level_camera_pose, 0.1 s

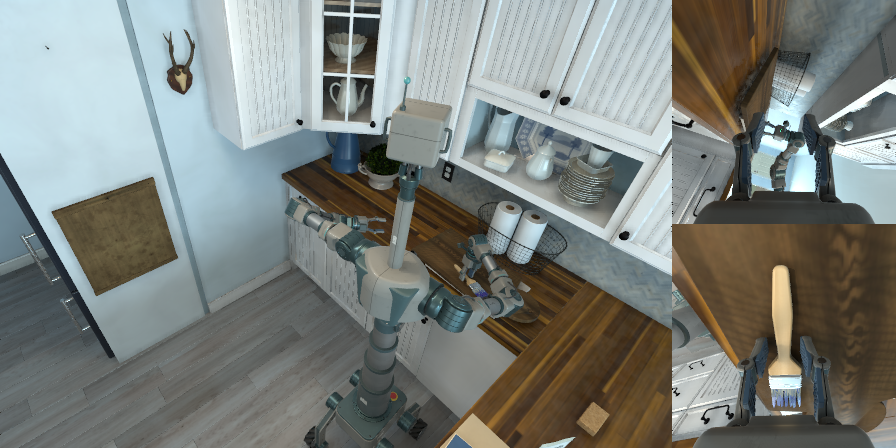R 668 1410 1327, 0 100 1, 91 -1 41, 42. L 280 1333 1593, 99 12 8, 9 -95 29, 50. Base. Camera 1469, 2 64 77, 100 -3 0
R667853582500600501591499541042 L570833648599512508509405529050 B500500500

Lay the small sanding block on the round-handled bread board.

R667847581500600501591499541042
